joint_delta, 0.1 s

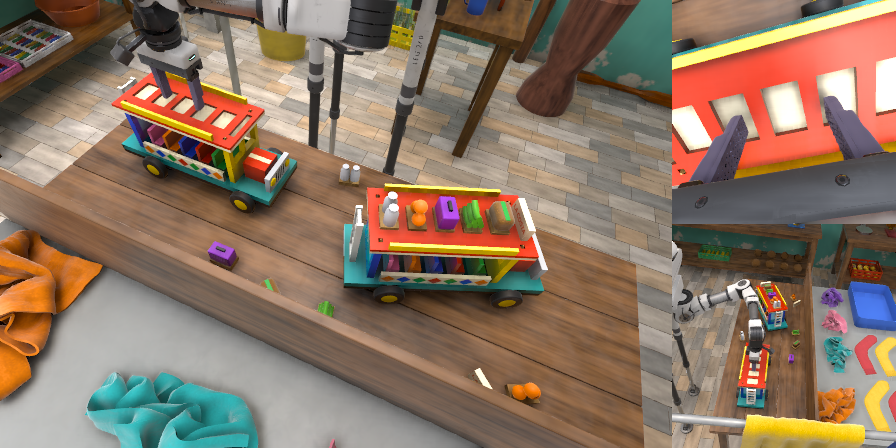R joints -19 108 85 103 72 91 -78, 641 -277 208, 0 0 -100, -11 -99 0, 72. Torso joints 623. Base. Camera 1186 201 721, -56 -12 -82, -30 95 6

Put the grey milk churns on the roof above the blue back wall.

R462508470523484518551467 B500500500
